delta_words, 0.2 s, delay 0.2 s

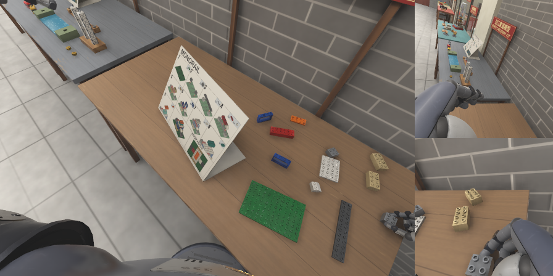R 583 663 140, -53 68 51, 69 -1 73, 13, tips 15 27 124, 15 67 125, 6 44 67, -10 40 60, -21 40 54. L -278 120 370, 54 56 63, 72 8 -69, 96, tips 15 12 123, 21 -106 124, 4 -106 125, -13 -107 122, -28 -104 102. Base. Head 13 55. Camera 680, 0 82 57, 100 0 0

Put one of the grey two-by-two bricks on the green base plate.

R left 12 up 33 close 13t502523493i504476492m500501497r500501497l500501498 L right 0
